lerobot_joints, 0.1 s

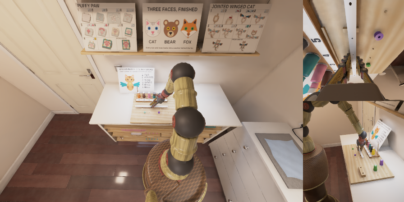R joints 32 26 42 85 53 42 44, 570 -165 921, 26 46 -85, -86 51 1, 17. Torso joints 328. Base. Camera 43 150 1812, 52 -30 -80, -50 -87 0
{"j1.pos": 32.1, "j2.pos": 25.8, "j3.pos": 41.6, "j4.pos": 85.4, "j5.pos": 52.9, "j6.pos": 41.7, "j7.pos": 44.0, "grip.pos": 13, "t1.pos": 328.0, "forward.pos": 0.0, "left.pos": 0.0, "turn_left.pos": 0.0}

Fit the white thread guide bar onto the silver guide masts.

{"j1.pos": 32.2, "j2.pos": 25.4, "j3.pos": 41.3, "j4.pos": 85.7, "j5.pos": 52.5, "j6.pos": 42.0, "j7.pos": 44.5, "grip.pos": 0, "t1.pos": 328.0, "forward.pos": 0.1, "left.pos": -0.1, "turn_left.pos": 0.0}
